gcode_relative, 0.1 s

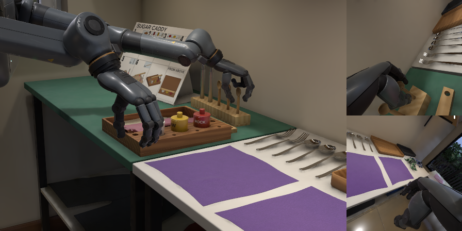R 412 -489 956, 0 -1 -100, 76 -65 0, 55, tips 16 11 124, 27 82 125, 6 83 125, -16 83 121. L 812 11 887, 17 -4 -98, -96 22 -18, 25, tips 17 -26 123, 25 -67 124, 6 -68 124, -13 -41 66. Base. Camera 294 -1378 1264, 20 94 -29, 98 -21 2

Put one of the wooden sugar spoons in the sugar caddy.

T1 G91 G1 X0.0 Y0.0 Z0.0 A0.0 B0.0 C0.0 S55.8
T2 G91 G1 X0.0 Y0.0 Z0.0 A0.0 B0.0 C0.0 S23.8
T2 M100 (thumb) 0.0 -2.1 0.0
T2 M100 (index) 0.4 1.3 0.0
T2 M100 (middle) 0.0 1.2 0.0
